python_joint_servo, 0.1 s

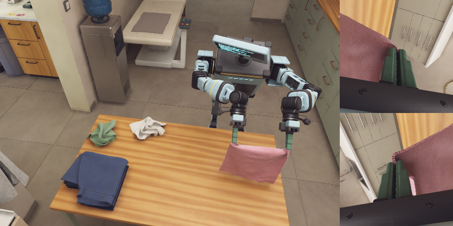R joints 140 6 -89 52 -115 69 -39, 776 -55 1105, 76 0 -65, -65 1 -76, 2. L joints 135 24 -78 65 -120 72 -49, 776 194 1107, 77 1 -64, 64 -1 77, 3. Torso joints 330. Base. Camera 1588 -226 2033, -71 -12 -69, -17 99 0
right.servo_j([2.441, 0.101, -1.547, 0.906, -2.006, 1.208, -0.687])
right.gripper.move(0.002)
left.servo_j([2.349, 0.427, -1.368, 1.133, -2.092, 1.255, -0.847])
left.gripper.move(0.003)
torso.move(0.330)
base.move(0.000, 0.000, 0.000)

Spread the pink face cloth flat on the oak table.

right.servo_j([2.412, 0.143, -1.569, 1.001, -2.041, 1.196, -0.619])
right.gripper.move(0.000)
left.servo_j([2.311, 0.465, -1.380, 1.206, -2.122, 1.238, -0.800])
left.gripper.move(0.000)
